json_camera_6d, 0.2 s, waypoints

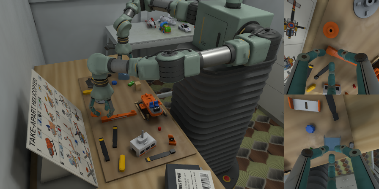R -106 -162 1257, -2 82 57, 51 -49 71, 18, tips 0 -17 147, 15 9 147, -15 9 147. L -167 77 962, -2 81 58, 21 -57 80, 38, tips 0 27 147, 23 -14 147, -23 -13 147. Base. Camera 686, 2 -81 -58
{"right": {"position": [-0.106, -0.162, 1.257], "rotation": [-0.860, -0.305, 0.408, 0.509, -0.487, 0.710], "gripper": 0.018, "thumb": [0.000, -0.017, 0.147], "index": [0.015, 0.009, 0.147], "middle": [-0.015, 0.009, 0.147]}, "left": {"position": [-0.167, 0.077, 0.962], "rotation": [-0.977, -0.136, 0.163, 0.212, -0.566, 0.797], "gripper": 0.038, "thumb": [0.000, 0.027, 0.147], "index": [0.023, -0.014, 0.147], "middle": [-0.023, -0.013, 0.147]}, "base": [0.000, 0.000, 0.000]}

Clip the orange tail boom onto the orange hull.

{"right": {"position": [-0.108, -0.161, 1.263], "rotation": [-0.857, -0.313, 0.409, 0.515, -0.488, 0.705], "gripper": 0.018, "thumb": [0.000, -0.017, 0.147], "index": [0.015, 0.009, 0.146], "middle": [-0.015, 0.009, 0.147]}, "left": {"position": [-0.171, 0.080, 0.964], "rotation": [-0.977, -0.142, 0.159, 0.212, -0.565, 0.797], "gripper": 0.038, "thumb": [0.000, 0.027, 0.147], "index": [0.023, -0.014, 0.147], "middle": [-0.023, -0.014, 0.147]}, "base": [0.000, 0.000, 0.000]}
